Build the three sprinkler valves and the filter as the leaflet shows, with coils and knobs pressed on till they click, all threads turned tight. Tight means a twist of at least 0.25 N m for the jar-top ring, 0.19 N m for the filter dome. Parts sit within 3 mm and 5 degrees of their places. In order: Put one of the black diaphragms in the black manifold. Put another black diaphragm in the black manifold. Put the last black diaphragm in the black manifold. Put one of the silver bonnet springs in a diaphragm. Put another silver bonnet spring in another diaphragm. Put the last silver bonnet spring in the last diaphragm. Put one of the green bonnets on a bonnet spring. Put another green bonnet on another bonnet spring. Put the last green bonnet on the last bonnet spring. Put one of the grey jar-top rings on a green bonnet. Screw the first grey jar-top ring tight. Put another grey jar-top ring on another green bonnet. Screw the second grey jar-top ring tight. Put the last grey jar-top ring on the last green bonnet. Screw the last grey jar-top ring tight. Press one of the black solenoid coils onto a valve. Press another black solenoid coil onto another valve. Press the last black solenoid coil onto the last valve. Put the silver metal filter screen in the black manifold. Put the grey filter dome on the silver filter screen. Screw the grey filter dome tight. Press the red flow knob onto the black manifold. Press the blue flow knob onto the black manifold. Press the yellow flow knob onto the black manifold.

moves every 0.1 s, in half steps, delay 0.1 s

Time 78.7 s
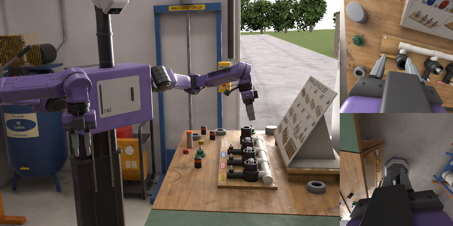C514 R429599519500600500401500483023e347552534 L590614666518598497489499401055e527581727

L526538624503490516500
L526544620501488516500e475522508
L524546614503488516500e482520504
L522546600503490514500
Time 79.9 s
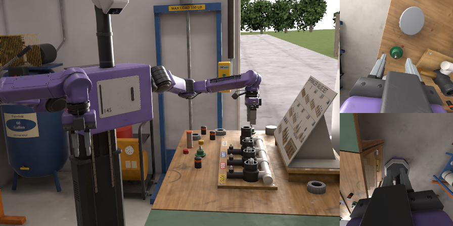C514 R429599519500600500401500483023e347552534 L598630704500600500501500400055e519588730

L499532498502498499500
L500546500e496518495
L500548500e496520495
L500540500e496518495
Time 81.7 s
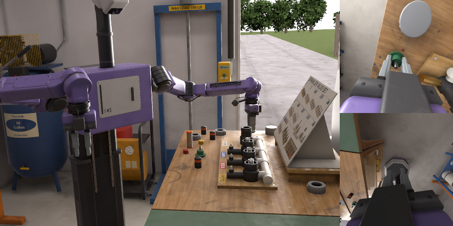C514 R429599519500600500401500483023e347552534 L598637703500600500501500400029e518590729

L477428415500512500500e522474497
L473428397501512502500
L472432387499514503500
L470436383499514503500
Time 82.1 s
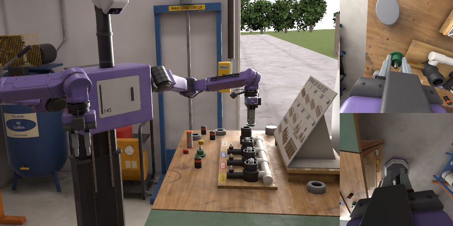C514 R429599519500600500401500483023e347552534 L594625688501600501494501400029e521586729

L467442380498514501500
L467446378500514500500
L465452374500514500500
L467458374498514501500
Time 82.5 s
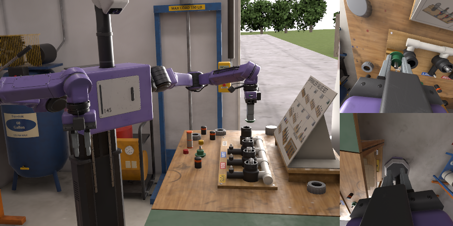C514 R429599519500600500401500483023e347552534 L588615667501600501485501401029e529578726

L466468370498514501500
L466478370498514501500
L465492368500514500500
L467506372498514501500
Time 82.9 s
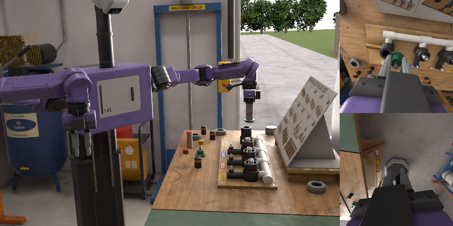C514 R429599519500600500401500483023e347552534 L582609644500600501477501403029e540569717

L469520384498514501500
L473532402498512501500
L481536426497510499500
L487534450
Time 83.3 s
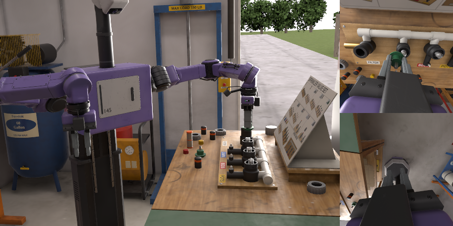C514 R429599519500600500401500483023e347552534 L577613624500600501469501405029e549560704

L495522474497504499500
L499510490
hold
hold
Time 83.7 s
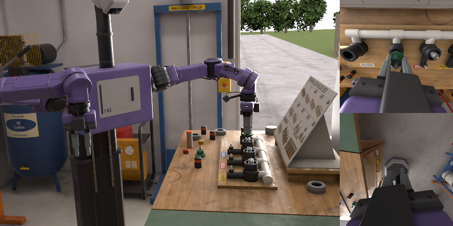C514 R429599519500600500401500483023e347552534 L576617619500600500467500406029e551559699

L500500500
L500502500
L500506500
L500510500
L500512500
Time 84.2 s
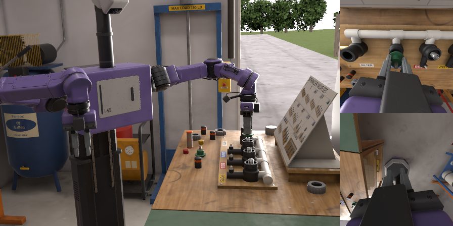C514 R429599519500600500401500483023e347552534 L576617619500600500467500406029e551559699

L500514500
L500514500
L500514500
L500512500
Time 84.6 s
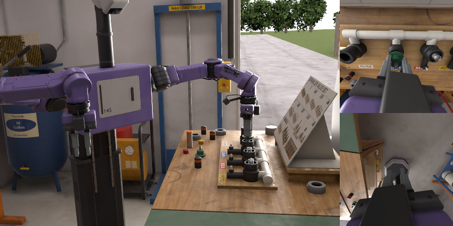C514 R429599519500600500401500483023e347552534 L576620619500600500467500406029e551559699

L498512501
L500512500
L500514500
L500514500
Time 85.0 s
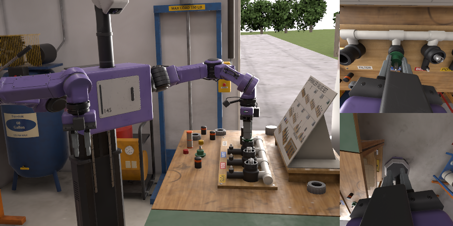C514 R429599519500600500401500483023e347552534 L576622619500600500467500406029e551560699

L500512500
hold
hold
hold
L500500500500500500512
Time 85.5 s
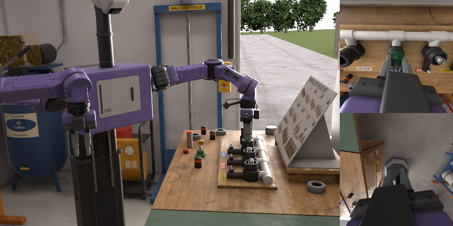C514 R429599519500600500401500483023e347552534 L576624619500600500467500406029e551560699

L500496500
L500480500
L501460502
L505438509500498500500
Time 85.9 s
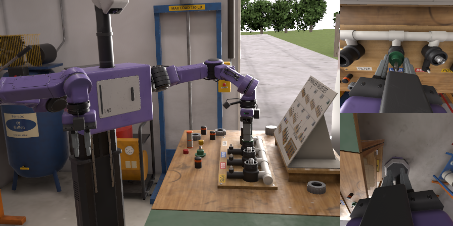C514 R429599519500600500401500483023e347552534 L576623619500600500467500406041e551560699

L513426521499494498500
L533430548499490496500
L551444575497486492514
L566464600497484492500
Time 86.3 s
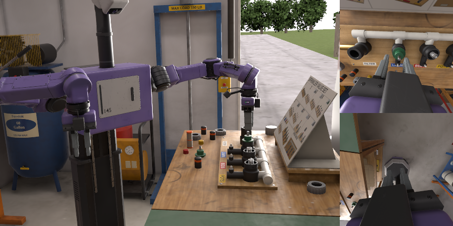C514 R429599519500600500401500483023e347552534 L578611622502600500470500405041e549559702

L573480608499482490500
L576494611499482492500
L579504608501482489500
L581510607501482489500
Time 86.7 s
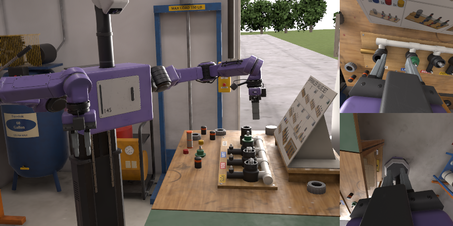C514 R429599520500600500401500483023e347552534 L590606641507600498480499402055e544565712

L583516607501482489500
L585522606501482491500
L588526603501482489500
L591530600501482489500
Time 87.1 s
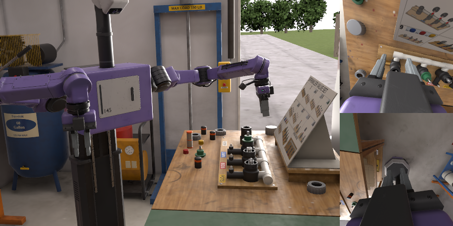C514 R429599519500600500401500483023e347552534 L605609659512599498491500400055e539570718

L592534595501482489500
L595540592501482489500
L596544588502482489500
L600548582502482489500
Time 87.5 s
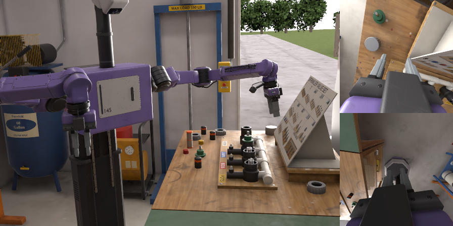C514 R429599519500600500401500483023e347552534 L621615676517598500502499400055e539571718

L600550576502482489500
L594548565502484489500
L584544554502486489500
L569536540502488489500
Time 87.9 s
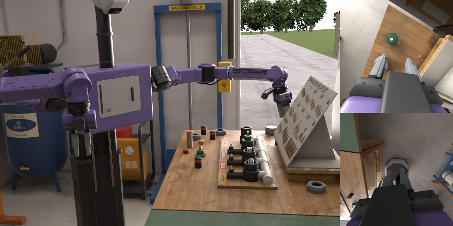C514 R429599519500600500401500483023e347552534 L638624690522598502513500401055e545565711

L555526530
L535516515502496493500
hold
hold
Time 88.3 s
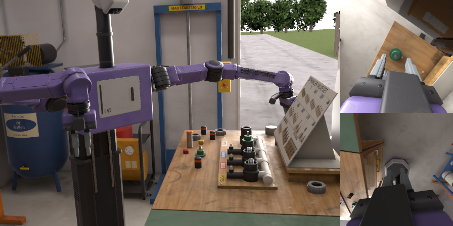C514 R429599519500600500401500483023e347552534 L648629696526596505518500402055e551563699

hold
hold
L500516500
L500532500
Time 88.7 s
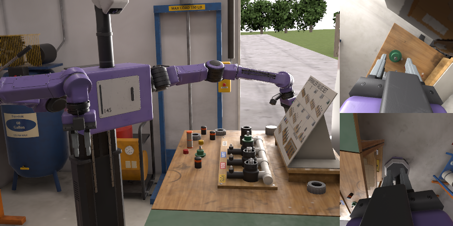C514 R429599519500600500401500483023e347552534 L649629696527596505518500402055e551563699

L500546500
L502548499
L500540500
L500530500
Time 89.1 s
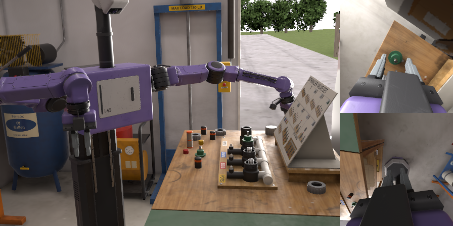C514 R429599519500600500401500483023e347552534 L649636695527596505518500402055e552564697

hold
L500506500
hold
L501500502500498500460
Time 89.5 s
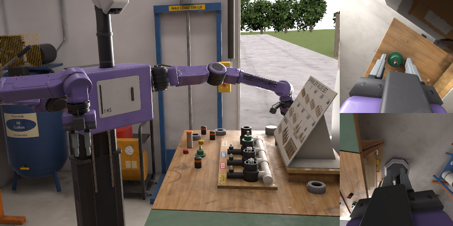C514 R429599519500600500401500483023e347552534 L649640695527596505518500402055e553566695

L500500500500498500460
L500500500500500500460
L498500501500500500490
L498500501500500500490
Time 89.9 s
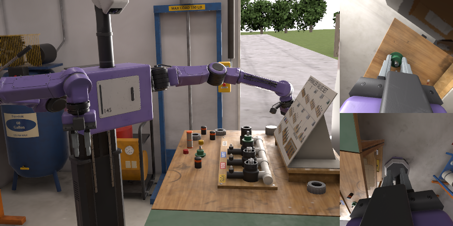C514 R429599519500600500401500483023e347552534 L649640696527596505519500402029e553566695

L498500501500500500490
L500500500
hold
hold
hold
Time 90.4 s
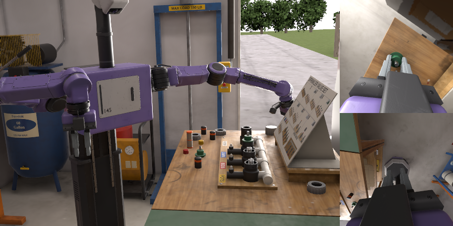C514 R429599519500600500401500483023e347552534 L649640696527596505519500402028e552566696

hold
L496484501
L489466504500502500500
L467444503501504502500
L444432496501508502500
